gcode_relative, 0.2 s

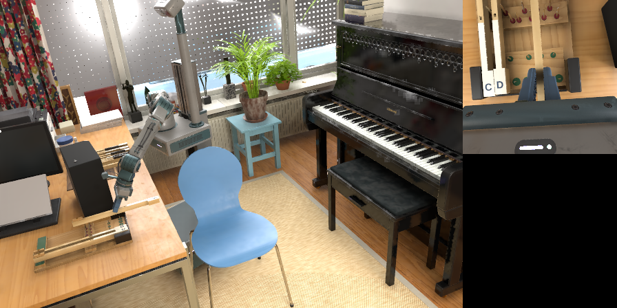R 601 480 103, 47 -16 -87, -31 -95 0, 10. Base. Camera 1040 2032 1039, -52 -73 -44, -78 62 -12

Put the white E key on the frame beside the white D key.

G91 G1 X0.0 Y0.0 Z0.0 A0.0 B0.0 C0.0 S0.0
M100 (base) 55.0 0.0 0.1
